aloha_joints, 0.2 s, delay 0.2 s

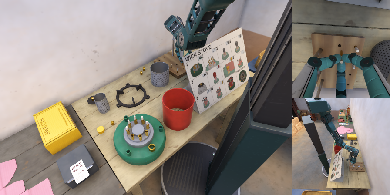R joints 57 23 63 -40 -87 -88, 249 -399 96, 0 0 -100, 84 54 0, 2, tips 0 -9 152, 9 5 152, -8 5 152. Torso joints 842. Base. Camera 85 491 707, 31 -62 -72, -93 -36 -9
[1.003, 0.409, 1.099, -0.703, -1.520, -1.530, 0.01, 0.000, -0.009, 0.152, 0.009, 0.005, 0.152, -0.008, 0.005, 0.152, 0.842, 0.000, 0.000, 0.000]

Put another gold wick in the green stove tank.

[0.815, 0.468, 1.156, -0.699, -1.597, -1.619, 0.00, 0.000, 0.002, 0.146, -0.007, -0.004, 0.142, 0.007, -0.004, 0.142, 0.842, 0.000, 0.000, 0.000]
